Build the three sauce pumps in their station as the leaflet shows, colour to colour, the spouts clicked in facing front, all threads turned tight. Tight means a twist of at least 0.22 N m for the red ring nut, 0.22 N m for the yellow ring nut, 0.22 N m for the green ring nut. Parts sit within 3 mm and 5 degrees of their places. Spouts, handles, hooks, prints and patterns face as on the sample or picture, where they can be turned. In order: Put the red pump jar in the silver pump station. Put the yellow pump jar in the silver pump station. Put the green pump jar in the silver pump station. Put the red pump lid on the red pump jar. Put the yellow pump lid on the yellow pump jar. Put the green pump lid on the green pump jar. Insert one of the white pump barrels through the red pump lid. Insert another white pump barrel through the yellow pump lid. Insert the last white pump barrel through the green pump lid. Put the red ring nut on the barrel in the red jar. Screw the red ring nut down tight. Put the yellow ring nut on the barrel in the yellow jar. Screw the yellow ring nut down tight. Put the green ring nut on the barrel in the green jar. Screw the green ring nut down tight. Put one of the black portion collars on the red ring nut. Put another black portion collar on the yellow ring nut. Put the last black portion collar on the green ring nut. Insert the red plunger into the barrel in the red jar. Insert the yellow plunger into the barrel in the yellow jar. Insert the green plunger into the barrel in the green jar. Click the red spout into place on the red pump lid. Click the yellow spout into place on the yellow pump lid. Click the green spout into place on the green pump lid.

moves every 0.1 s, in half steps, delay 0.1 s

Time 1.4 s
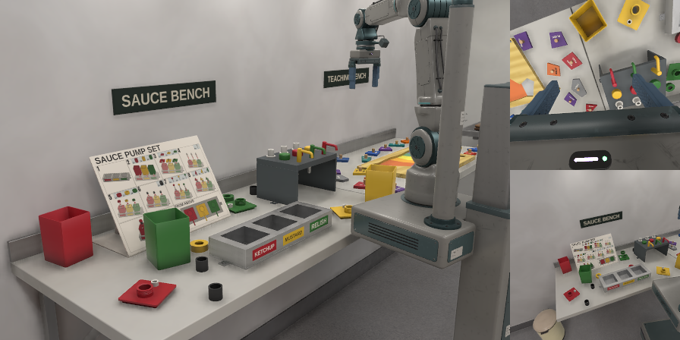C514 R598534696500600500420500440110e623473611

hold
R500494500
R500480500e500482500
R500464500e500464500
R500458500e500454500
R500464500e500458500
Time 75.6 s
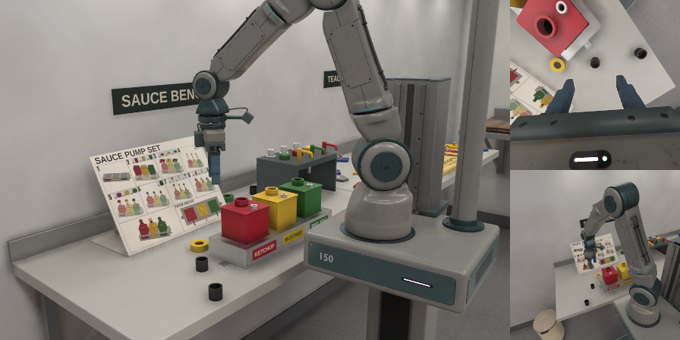C514 R474577547500600500519500402062e539467518

R502498502 B488500499
B477500499
B466500500
B456500500
B448500500
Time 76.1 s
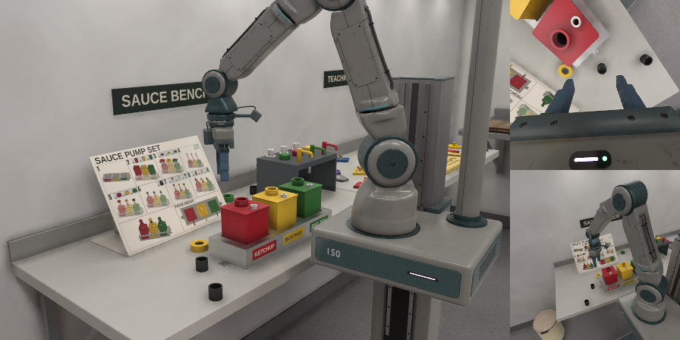C514 R482577558500600500519500402062e547467529

B441500500
B435500500
B431500500
B430500500
B430500500
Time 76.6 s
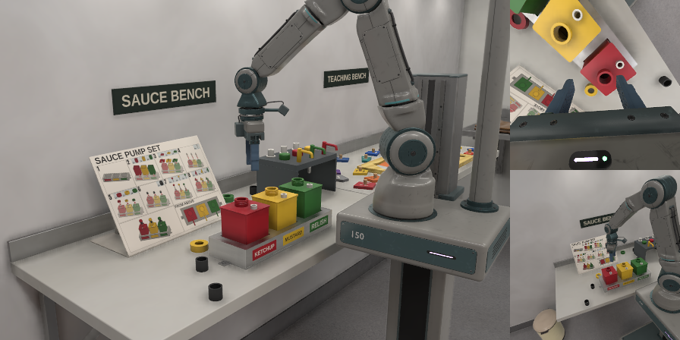C514 R500577582500600500518500402062e563467550

B432500500
B435500500
B440500500
B447500500
B456500500
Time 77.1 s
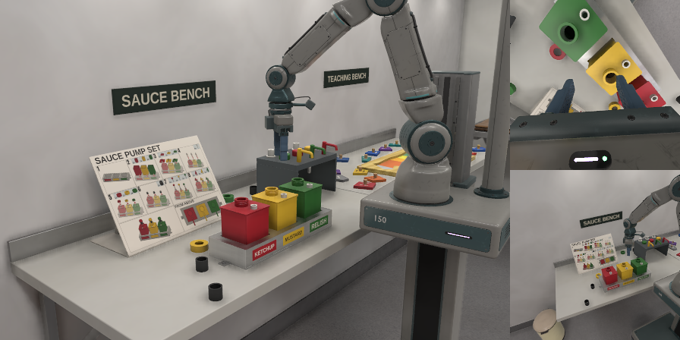C514 R522577611500600500518500402062e587467581

B466500500
B476500500
B487500500
B496500498
B500500491
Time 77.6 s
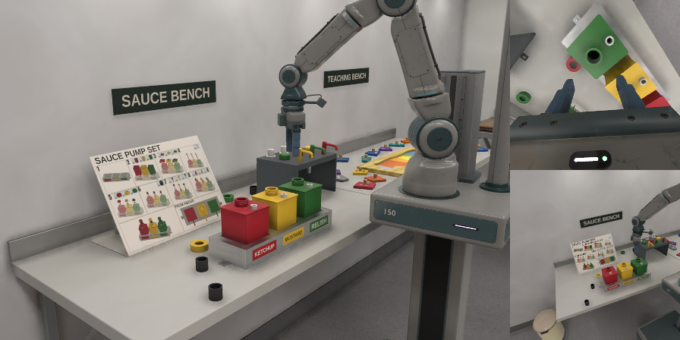C514 R529577620500600500518500402062e594467590

B500500480
B500500467
B500500457
R500500502 B500500448
B500500441
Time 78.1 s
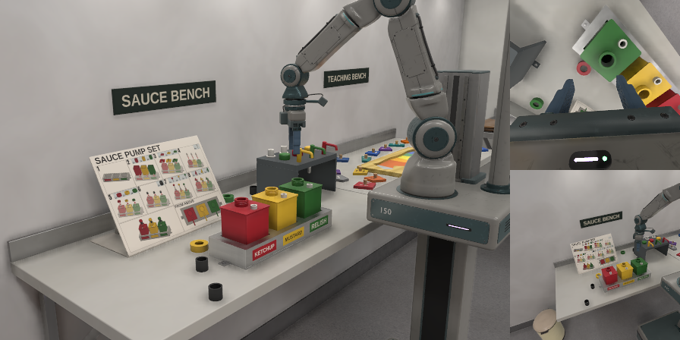C514 R531577630500600500509500400062e593467593

B500500434
B500500428
B500500422
B500500418
B500500415
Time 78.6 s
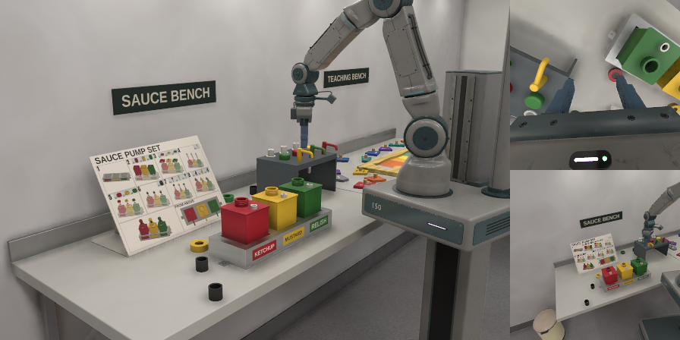C514 R542577654500600500484500401062e593467603

B500500414
B500500414
B500500417
B500500420
B500500425
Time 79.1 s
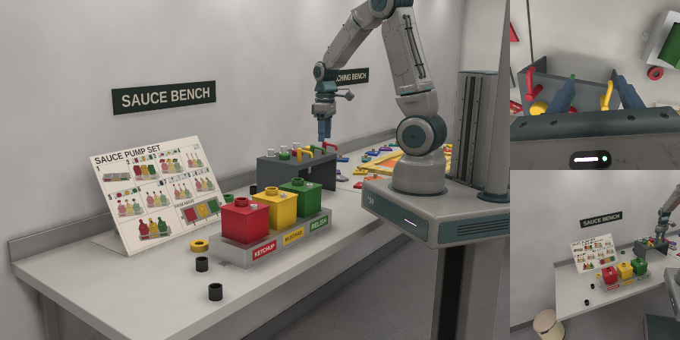C514 R566577680500600500453500412062e597467616

B500500431
B500500438
B500500446
B500500455
B500500466
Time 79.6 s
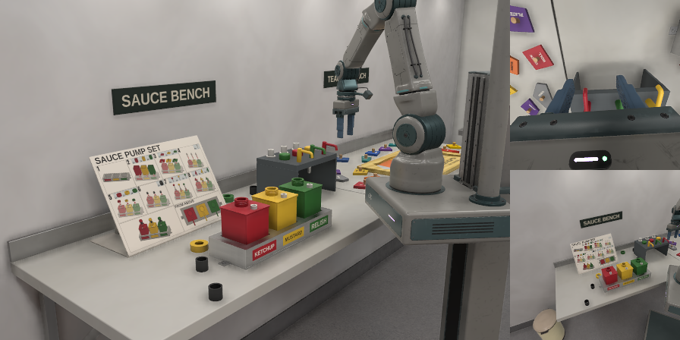C514 R583577692500600500436500423062e601467622

B500500476
R498500500 B500500487
hold
hold
hold
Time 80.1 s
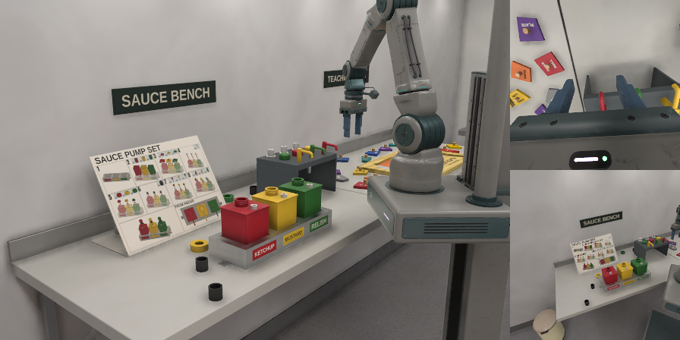C514 R589577694500600500431500427062e603467624

hold
R482492503500500500484
R458484505
R425488508500498500500
R405498513
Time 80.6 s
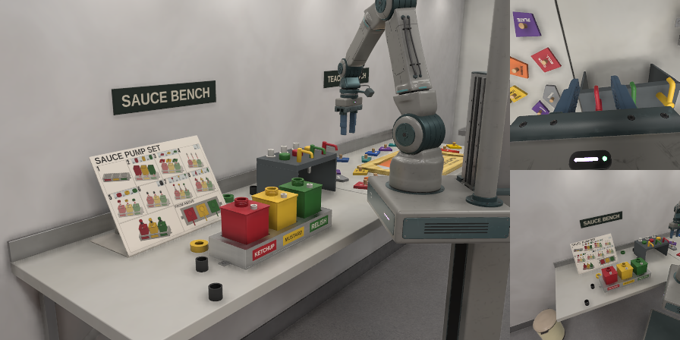C514 R581575695500600500432500427046e601467625

R391508516
R389510516
R389512516500498500500
R389512516
R389514516
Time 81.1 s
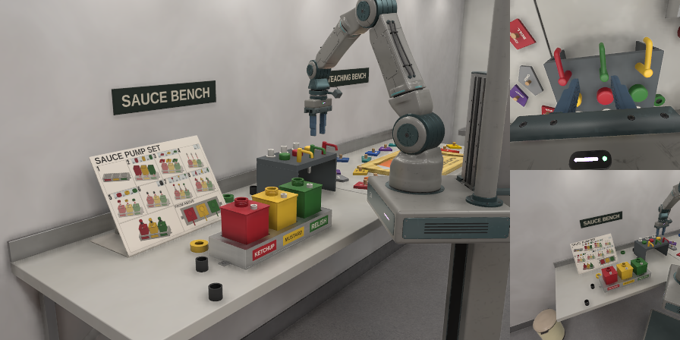C514 R555577699501600499433500426046e590472630

R389512516502498502500
R389512514
R391514514
R401518513500498500500
R415520512
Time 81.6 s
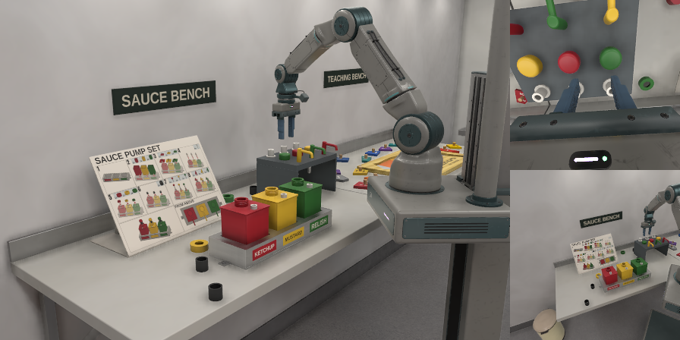C514 R526581702500600500433500425046e574482637

R437522509
R462522505
R482514503
hold
hold
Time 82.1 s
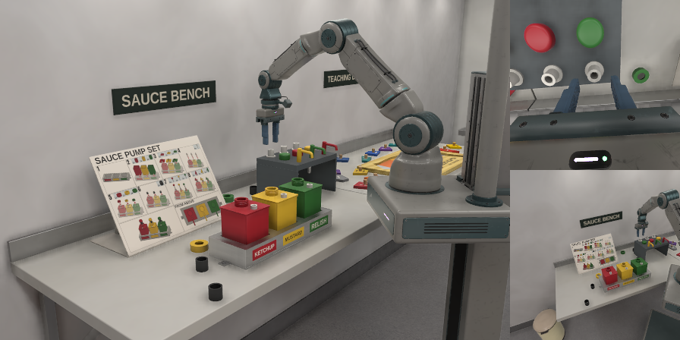C514 R514586704500600500434500425046e565490642

hold
hold
R502514500
R502528500
R502540500
R502544500
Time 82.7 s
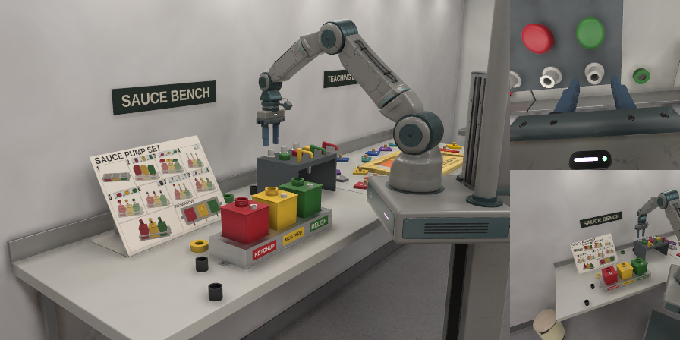C514 R515588704500600500434500425046e565491642

R502540500
R500530500
hold
R500506500
R500500500
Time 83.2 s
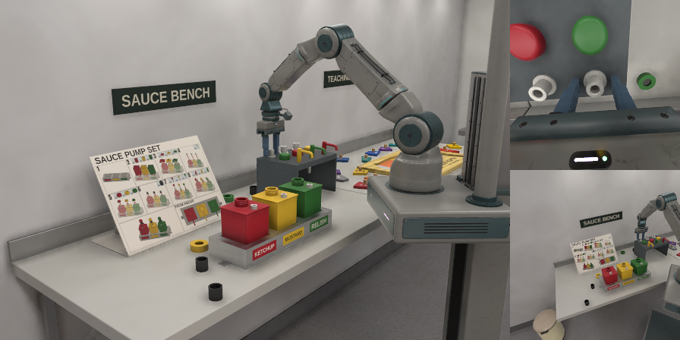C514 R515597704500600500434500425046e563494644

R500500500500500500472
hold
hold
hold
R500490500
R500470500500500500493
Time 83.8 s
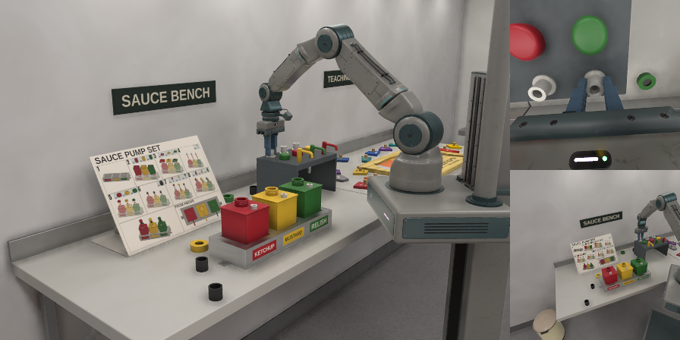C514 R515597704500600500434500425023e563494644

R500444500500500500504
R500420500
R500404500
R502398500
R502398498
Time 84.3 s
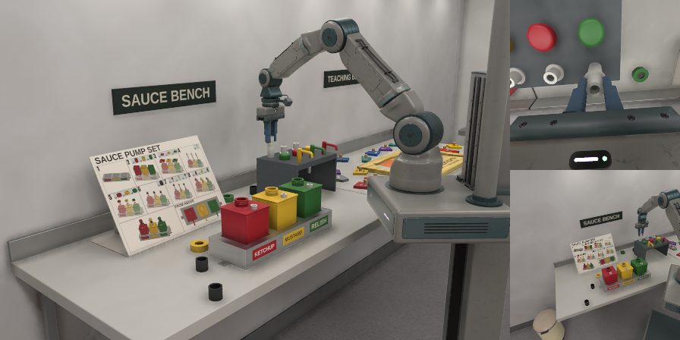C514 R515579704500600500434500425023e568487640

R500398500
R493402485
R485412463
R475434432
R467462411
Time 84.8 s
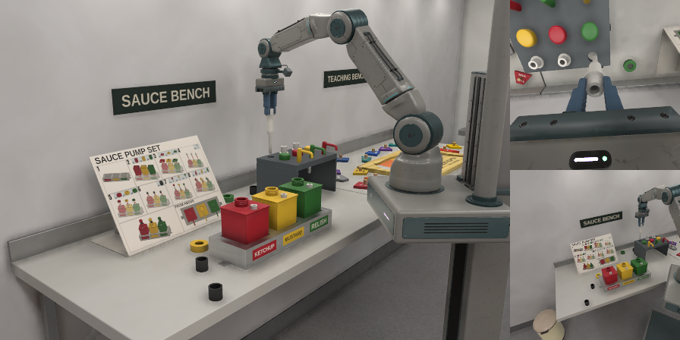C514 R514556701500600500434500425023e571482635

R463486399
R462496395
R462500393
R464502393
R468504393
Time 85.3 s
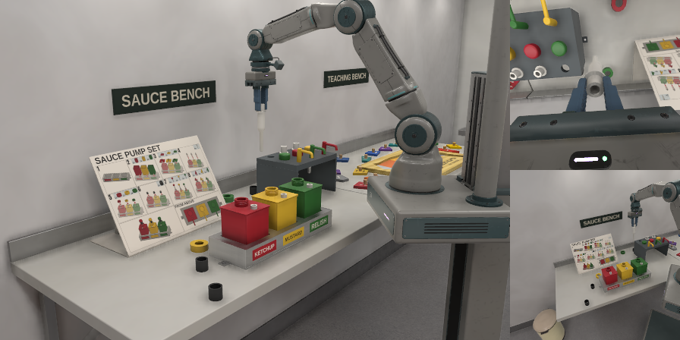C514 R504551675500600500434500425023e573476622

R470502393
R472502392
R474502392
R476504392
R478502390
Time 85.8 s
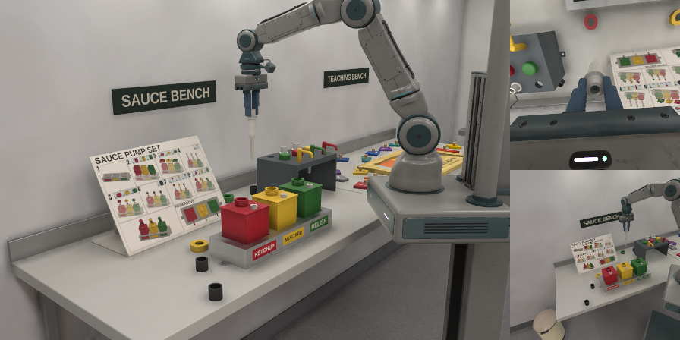C514 R497552647500600500434500425023e575473611

R482502388
R486502389
R488502389
R490502389
R492502389
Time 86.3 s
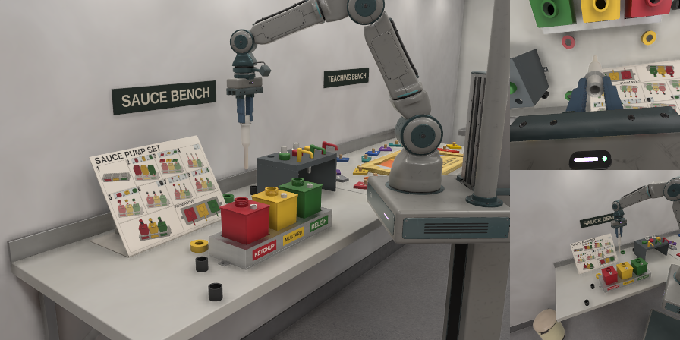C514 R492553618500600500434500425023e576471602

R494502389
R494502389
R494504389
R496508395
R495510407
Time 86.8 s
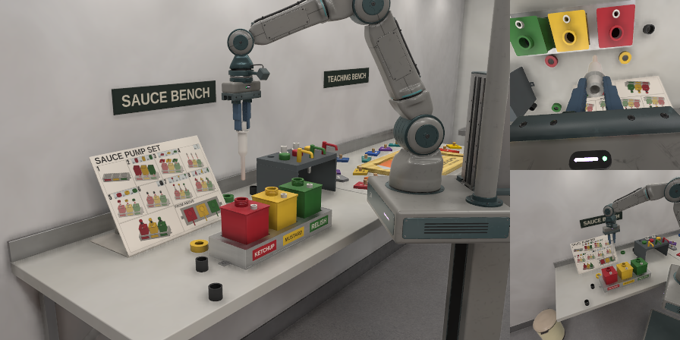C514 R491553589500600500434500425023e576471594

R495514427
R498518450
R500516472
R501508490
hold
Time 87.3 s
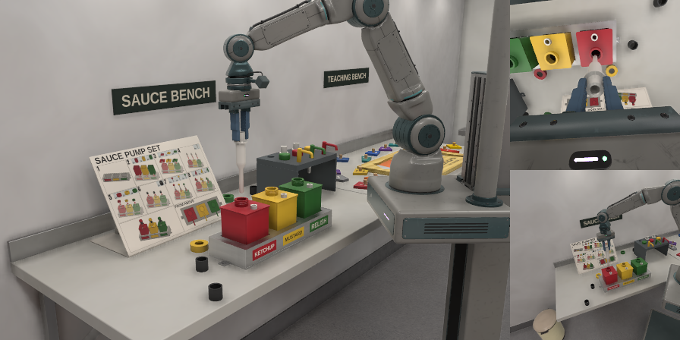C514 R490557572500600500434500425023e573473589

hold
hold
R500518500
R500540500
R500564500
R500574500
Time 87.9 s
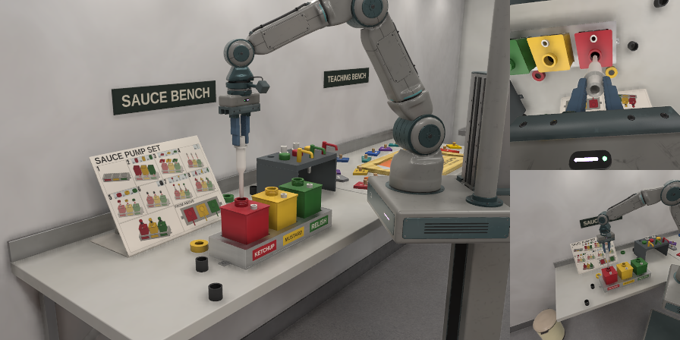C514 R490561572500600500434500425023e572474589

R500572500
R500562500
R500548500
R500538502
R500534502
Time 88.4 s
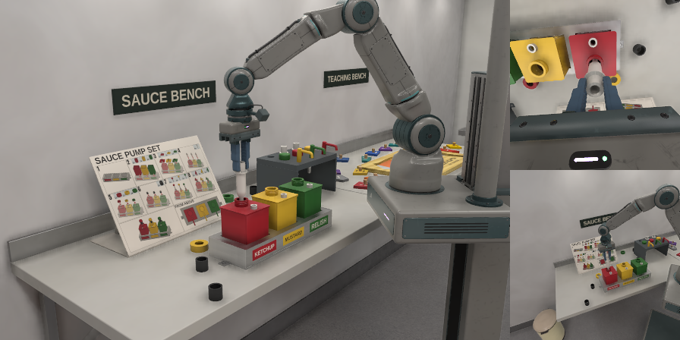C514 R490578572500600500434500425023e566477587

R500538500
R500546500
R500550500
R500546500
R500538500
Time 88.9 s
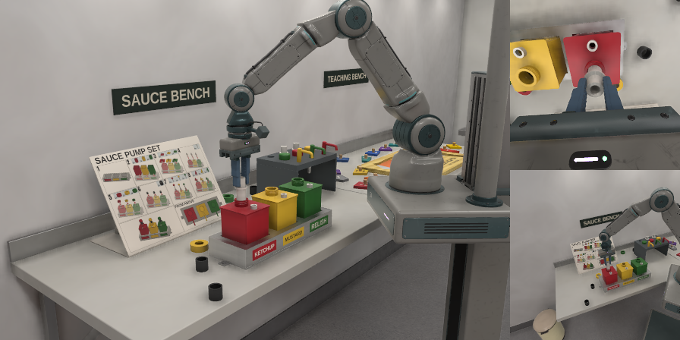C514 R490589572500600500434500425023e561481587

R500528500
R502520500
hold
R500502500
hold
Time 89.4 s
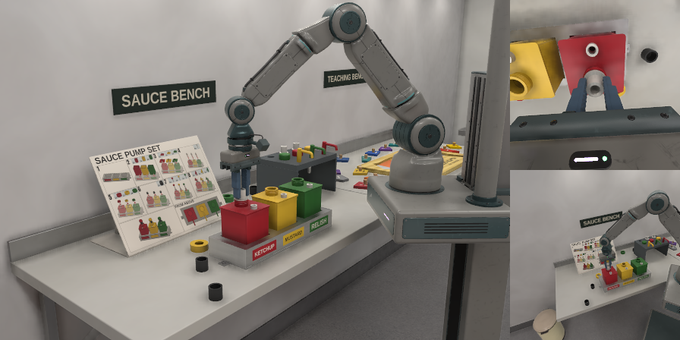C514 R490596572500600500434500425023e558483586

hold
R500500500500500500523
hold
hold
hold
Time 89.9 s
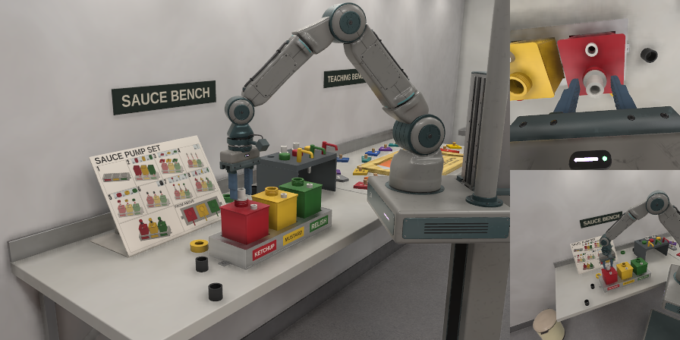C514 R490596572500600500434500425046e558483586

R502496502
R502476502
R502454504
R506434523
R512432549
R520448578
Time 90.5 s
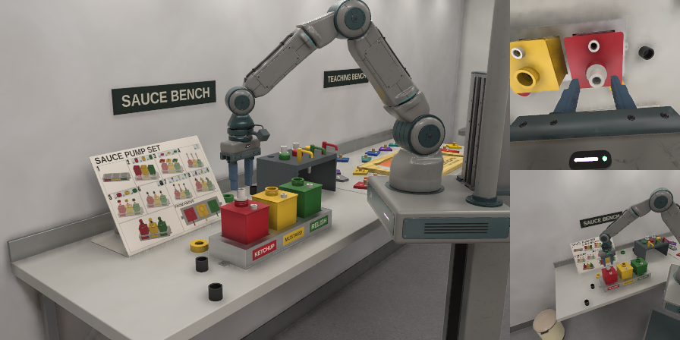C514 R491586575500600500434500425046e565478589

R525470594
R526488602
R528498604
R528502604
R526500604
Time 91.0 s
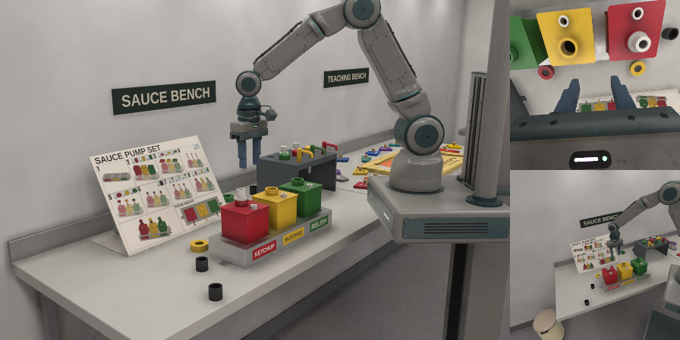C514 R497581597500600500434500425046e571474597

R526500604
R528502604
R528502604
R528500604
R526500604
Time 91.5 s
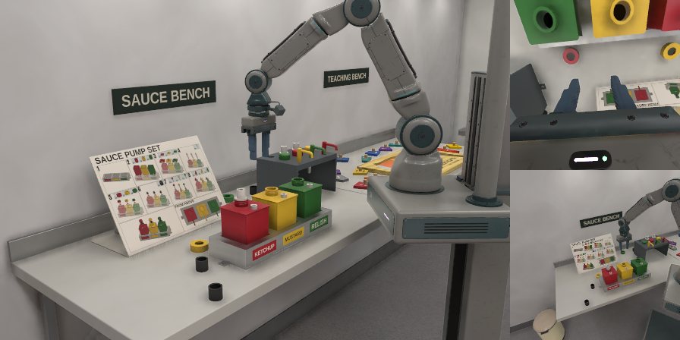C514 R504581627500600500434500425046e575472607

R526502604
R526502604
R528500604
R528500604
R528502604
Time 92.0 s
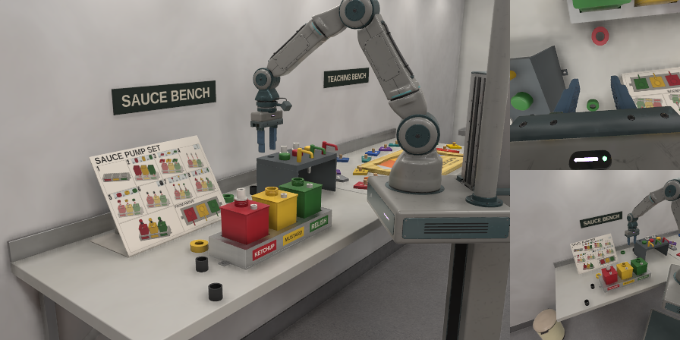C514 R511581652500600500434500425046e575474615

R526502604
R526502604
R526500604e500518554
R528500604
R528500604
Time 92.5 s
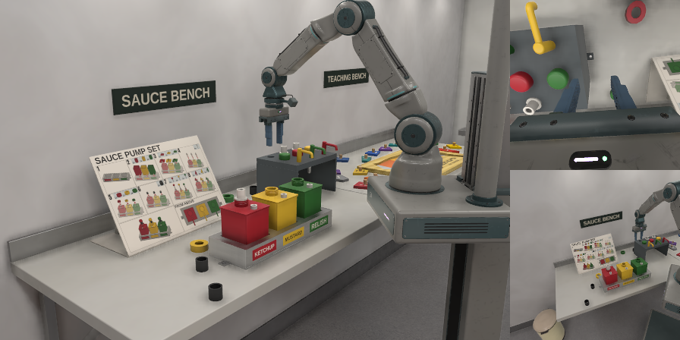C514 R518581681500600500434500425046e574479630

R526502604
R526502602
R526504602
R525508592
R520512578
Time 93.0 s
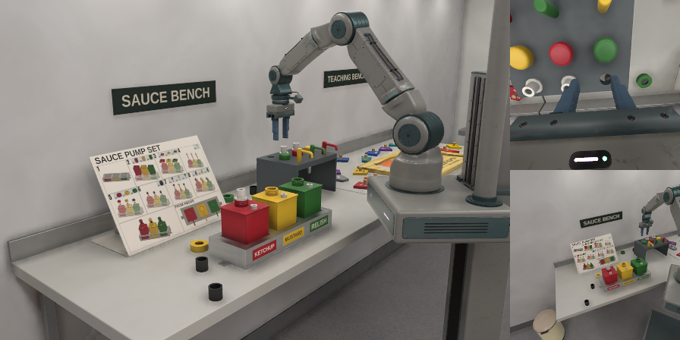C514 R525582708500600500434500425046e572487645

R514516555
R507518535
R503512516
hold
hold
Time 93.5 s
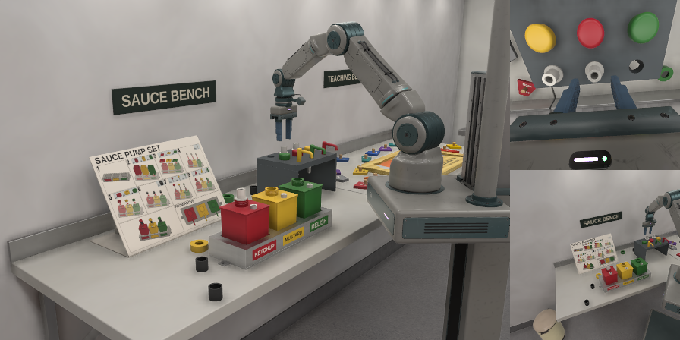C514 R528586719500600500434500425046e572492651

hold
R500500500
R500502500
R502514500
R502528500
R500540500
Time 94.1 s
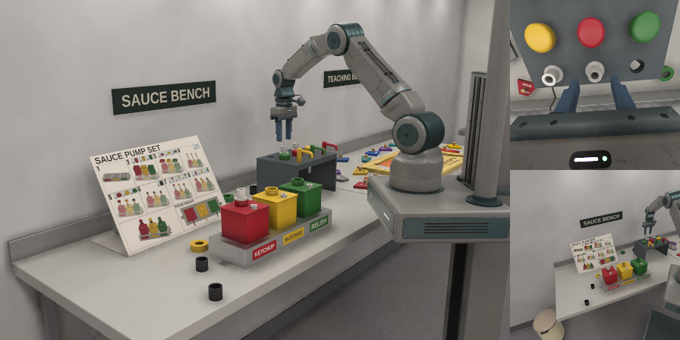C514 R528587719500600500434500425046e572492651

R500544498
R500538498
R500528500
R500516500
hold
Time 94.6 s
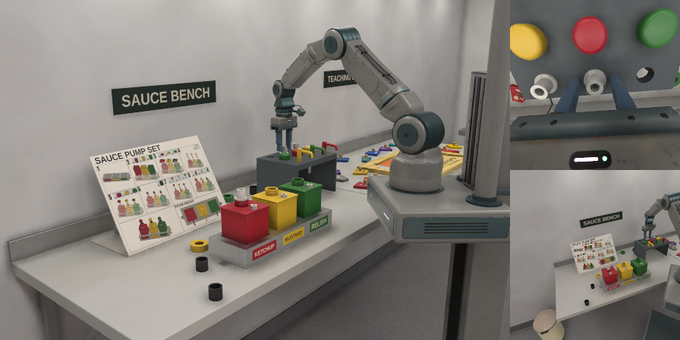C514 R528596719500600500434500425046e570495653

R500500500
R500498500500500500473
hold
hold
R500500500500500500493
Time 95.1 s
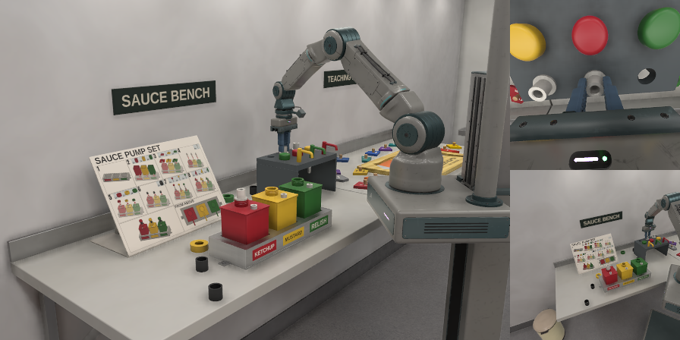C514 R528597719500600500434500425023e570496653

R500496500
R500480500
R500460500500500502504
R500432500
R500412500500500500500
R500400500
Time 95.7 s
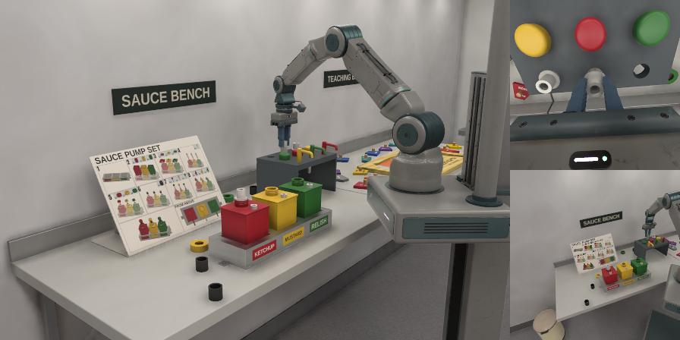C514 R528587719499600500434499425023e572491650

R500398498
R502396500
R500398496
R496406474
R492418443
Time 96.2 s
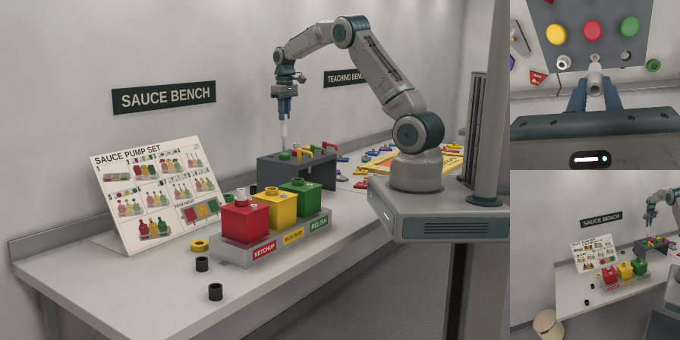C514 R528560718500600500434500425023e577485644

R488442413
R486468395
R484488387
R484494387
R484496387
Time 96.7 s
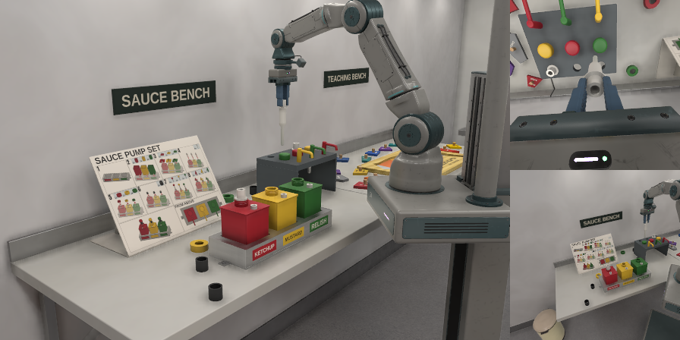C514 R525550697500600500434500425023e581475630

R484498387
R484498387
R484496387
R484496387
R484498387
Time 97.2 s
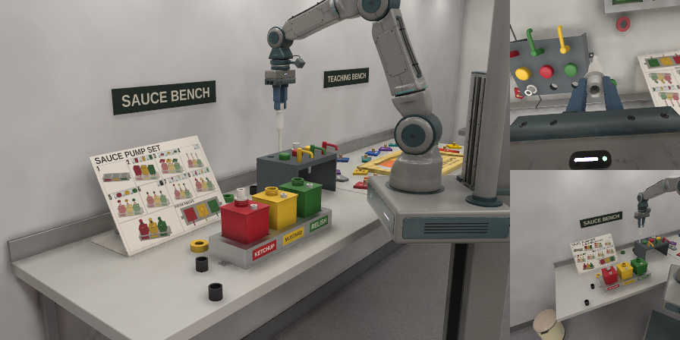C514 R521549665500600500434500425023e591467613

R484498387
R484496387
R482496386
R482496386
R484498387
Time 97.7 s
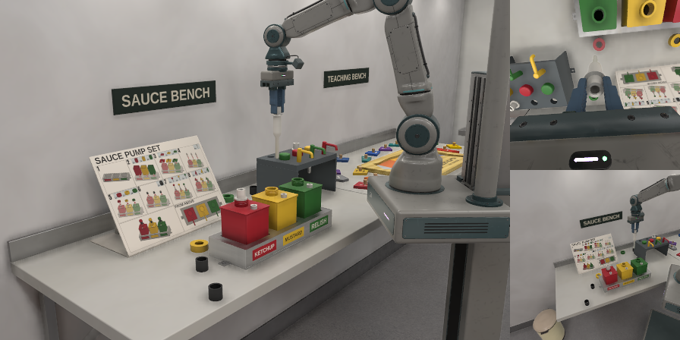C514 R517548635500600500434500425023e597464604

R484498387
R484502387
R484508391
R485522403
R488534423
